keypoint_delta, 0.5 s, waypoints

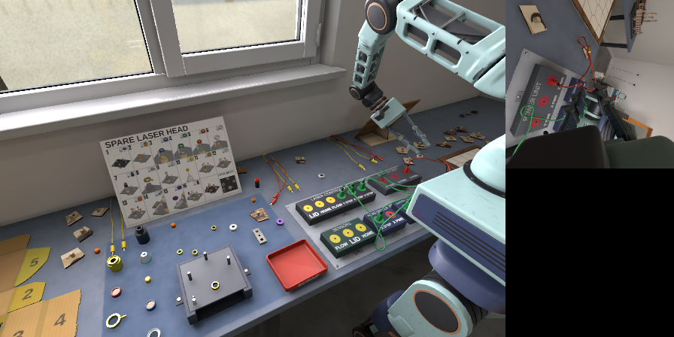R 555 445 750, 62 56 -55, 65 -76 -5, 24. Base. Camera 587, -2 57 82, 100 4 0

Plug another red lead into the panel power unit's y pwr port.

R465551575538494539481501480 B500500500
